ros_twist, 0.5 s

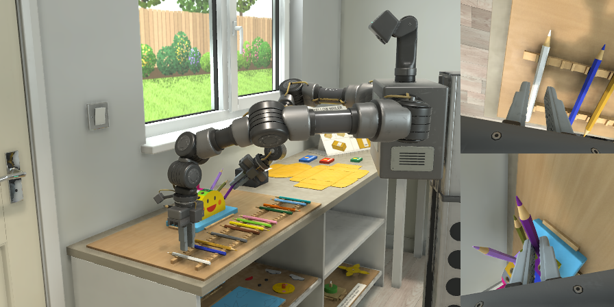R 632 -181 103, 76 0 -65, -64 -15 -75, 9. L 674 344 65, 0 0 -100, -38 -93 0, 22. Base. Camera 284 1664 614, 19 -96 -20, -98 -19 -2

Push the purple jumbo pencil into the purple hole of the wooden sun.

right_twist: {linear: {x: 0.017, y: 0.021, z: -0.012}, angular: {x: 0.03, y: -0.09, z: -0.06}}
right_gripper: {position: 0.000}
left_twist: {linear: {x: 0.001, y: 0.001, z: 0.000}, angular: {x: 0.00, y: 0.00, z: 0.00}}
left_gripper: {position: 0.022}
cmd_vel: {linear: {x: 0.000, y: 0.000}, angular: {z: 0.000}}
